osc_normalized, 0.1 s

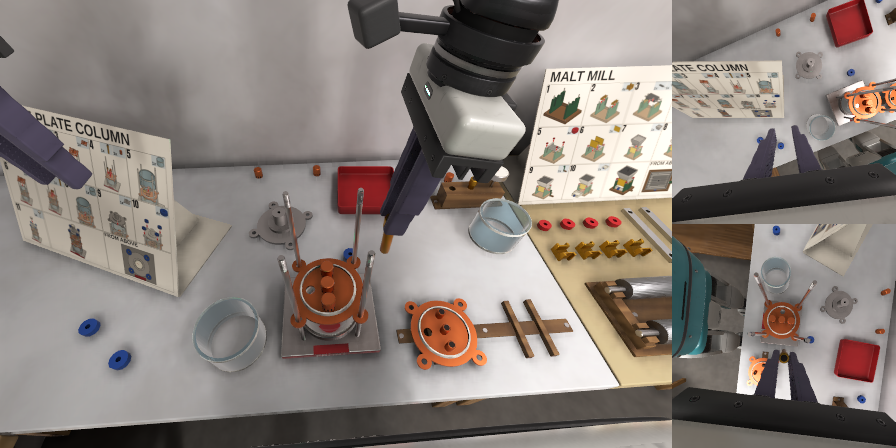R 362 -92 263, 1 17 -99, 100 -4 0, 17. L 403 279 321, 13 -4 -99, -25 -97 0, 29. Base. Head -4 51. Camera 146 -6 523, 63 -4 -78, -7 -100 0

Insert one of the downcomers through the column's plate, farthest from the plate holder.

[-0.020, 0.140, 0.019, 0.002, 0.001, 0.011, 0.83, 0.000, 0.000, 0.000, 0.000, 0.000, 0.000, 0.54, 0.000, 0.000, 0.000, 0.000, 0.000]
